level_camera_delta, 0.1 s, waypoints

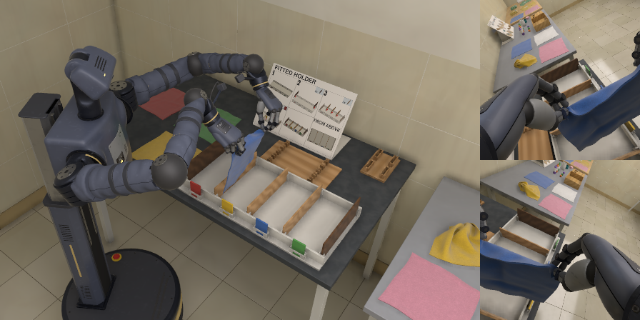R 9 994 1192, 17 96 22, 80 0 -60, 0, tips 14 43 122, 23 58 126, 6 59 125, -10 43 56, -22 41 51. L 109 1009 1330, -16 96 -22, -80 1 60, 0, tips 17 -42 123, 24 -56 125, 6 -54 123, -10 -43 56, -22 -42 51. Base. Camera 1336, 2 66 75, 100 -2 0

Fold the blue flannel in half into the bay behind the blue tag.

R503500500500499500499t503514494i498489496m499490495r500500500l501500500 L502501500500499500500t500484493i498508497m500506497r500501501l500500500 B551500500
